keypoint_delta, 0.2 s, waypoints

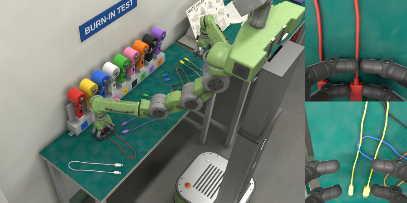R 352 1421 1738, 0 100 0, -62 0 -79, 37, tips 18 -27 130, 18 26 130, -18 26 130, -18 -27 130. L -216 1534 1186, 6 100 4, -73 7 -68, 1, tips 18 12 127, 18 -5 125, -18 -13 129, -18 15 129. Base. Camera 1531, 2 73 68, 100 -3 0

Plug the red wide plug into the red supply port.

R500501500502500505497500497t500500500i500500500m500500500r500500501 L502494500503500503497500497t500500500i500500500m500509496r500490495 B500500500
